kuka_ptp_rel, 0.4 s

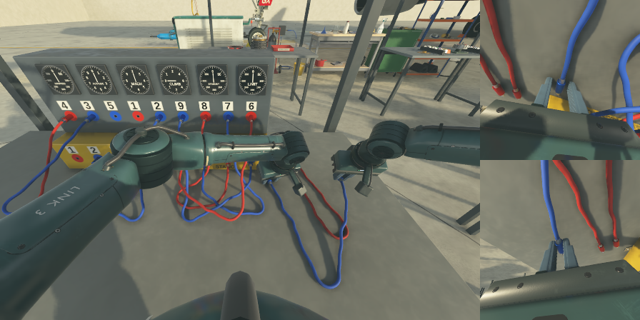R joints 111 61 -123 110 71 -59 62, 511 -307 56, 42 -5 -91, 11 99 0, 14. L joints 86 -9 -100 64 65 -80 94, 537 -97 15, 41 11 -91, -27 96 0, 31. Torso joints 358. Base. Head 0 40. Camera 115 0 447, 77 0 -64, 0 -100 0

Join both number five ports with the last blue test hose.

R: GRIP(0.0)
L: PTP_REL {A1 -0.04, A2 -0.12, A3 0.03, A4 -0.42, A5 0.09, A6 0.01, A7 -0.29}
L: GRIP(0.0)
